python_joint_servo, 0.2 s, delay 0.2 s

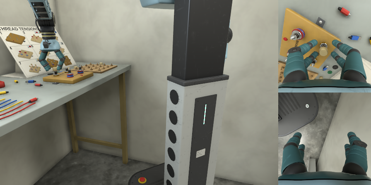R joints -12 5 -12 26 -51 -1 90, 134 -260 528, 22 -1 -98, 88 -42 20, 112, tips 19 -66 131, 19 66 131, -19 66 131, -19 -66 131. L joints -18 82 -10 97 78 -64 -95, 355 495 908, 0 0 -100, 24 97 0, 35, tips 19 26 131, 19 -26 131, -19 -26 131, -19 26 131. Torso joints 829. Base. Camera -653 503 1076, 86 -40 -31, -42 -91 -1
right.servo_j([-0.202, 0.090, -0.217, 0.445, -0.897, -0.026, 1.568])
right.gripper.move(0.112)
right.move_thumb(0.019, -0.066, 0.131)
right.move_index(0.019, 0.066, 0.131)
right.move_middle(-0.019, 0.066, 0.131)
right.move_ring(-0.019, -0.066, 0.131)
left.servo_j([-0.308, 1.431, -0.170, 1.684, 1.360, -1.117, -1.659])
left.gripper.move(0.035)
left.move_thumb(0.019, 0.026, 0.131)
left.move_index(0.019, -0.026, 0.131)
left.move_middle(-0.019, -0.026, 0.131)
left.move_ring(-0.019, 0.026, 0.131)
torso.move(0.829)
base.move(0.000, 0.000, 0.000)

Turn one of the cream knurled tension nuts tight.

right.servo_j([-0.203, 0.091, -0.219, 0.447, -0.895, -0.026, 1.568])
left.servo_j([-0.242, 1.311, -0.132, 1.665, 1.265, -1.231, -0.625])
left.gripper.move(0.036)
